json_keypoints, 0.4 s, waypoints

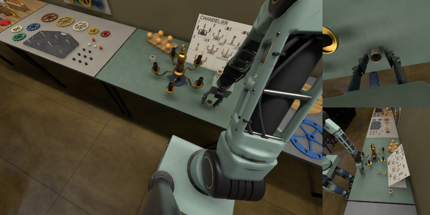R 407 38 51, -1 0 -100, 7 -100 0, 60. Base. Camera -24 161 683, 40 18 -90, 42 -91 0
{"arm": {"points": [407.9, 37.9, 171.1, 404.6, 77.3, 51.0, 409.9, -2.1, 51.1]}, "base": [0.0, 0.0, 0.000]}

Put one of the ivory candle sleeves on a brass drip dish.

{"arm": {"points": [408.0, 37.7, 170.9, 405.7, 62.2, 50.9, 409.0, 12.9, 51.0]}}
